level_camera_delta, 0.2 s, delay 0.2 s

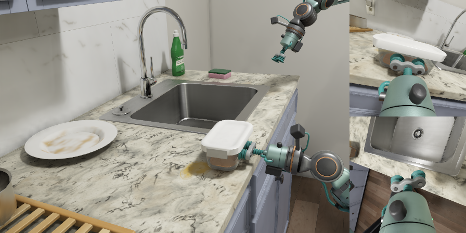R 361 283 1212, -55 81 -21, -7 20 98, 40. L 144 390 736, -90 -6 43, 43 1 90, 0. Camera 1340, -3 37 93, 100 7 0

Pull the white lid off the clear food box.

R500500500 L520461543500503501500
